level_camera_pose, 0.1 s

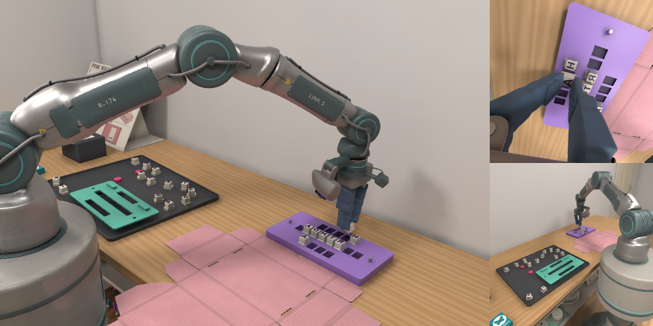R 254 546 947, -1 100 -1, -71 -1 -70, 16. Base. Camera 1371, 1 38 92, 100 -2 0
R563636487499600499429499430016 B500500500

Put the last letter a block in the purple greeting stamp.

R563637487499600499429498430000
